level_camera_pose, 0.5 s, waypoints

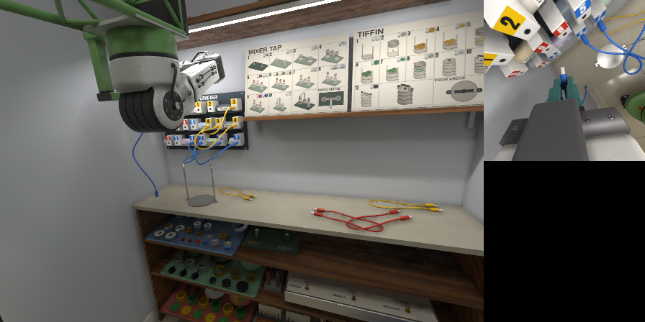R -392 51 1117, 9 90 43, 69 25 -68, 13. Base. Camera 476, -2 26 97, 100 7 0
R402513529509590543569525432013 B500500500

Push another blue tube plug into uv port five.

R398540538521582553593501462000
